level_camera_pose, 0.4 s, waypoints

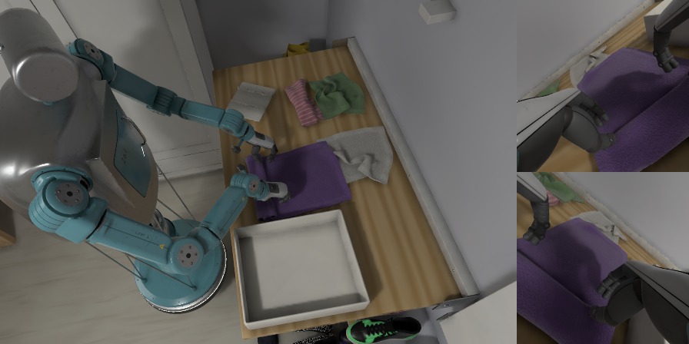R -57 1090 585, -12 99 10, 98 10 19, 25, tips 15 26 124, 21 67 126, 4 67 125. L -93 1089 757, -8 99 -14, -98 -10 -18, 24, tips 15 -27 124, 21 -67 126, 4 -66 125. Base. Camera 1915, -9 84 54, 99 11 0
R486773396488599510598510519025t500500500i500500500m500500500 L477772439492599486402490482024t500500500i500500500m500500500 B500500500

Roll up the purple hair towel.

R482768395500599513598497518036t500494500i500506500m500506500 L474768438505599489402502481034t500506500i500494500m500494500
